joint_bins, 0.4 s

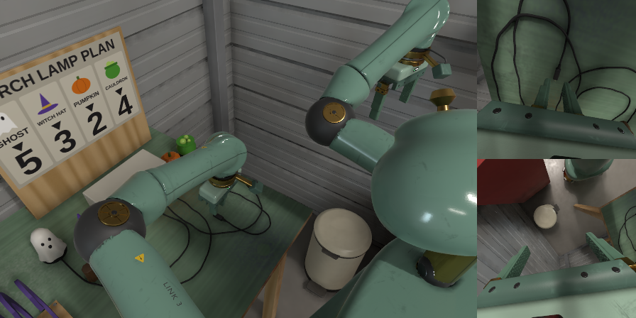R joints 114 -23 65 108 6 151 26, 405 -402 1113, 0 0 -100, 0 100 0, 110. L joints 115 11 -109 88 120 -90 124, 541 30 907, 16 7 -99, -37 93 0, 24. Torso joints 244. Base. Camera 102 265 1551, 59 -41 -69, -58 -81 -2

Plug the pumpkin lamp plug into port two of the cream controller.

128 128 128 128 128 128 128 255 115 127 125 127 111 138 122 57 128 128 128 128
